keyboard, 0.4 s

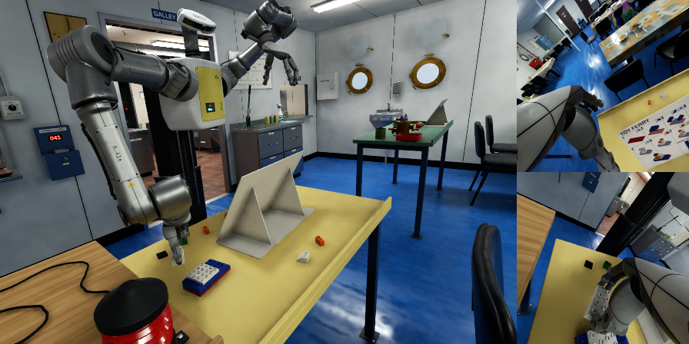R -258 387 630, -2 100 2, -31 -2 95, 57, tips 12 12 134, 26 85 135, 8 85 135, -11 47 60. L 80 -65 1039, -7 99 8, -86 -10 51, 104, tips 9 10 133, 25 -112 135, 6 -113 135, -11 -113 131. Base. Camera 477, -2 27 96, 100 8 0

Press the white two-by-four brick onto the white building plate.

R> d23 r1 w2 e23 x14
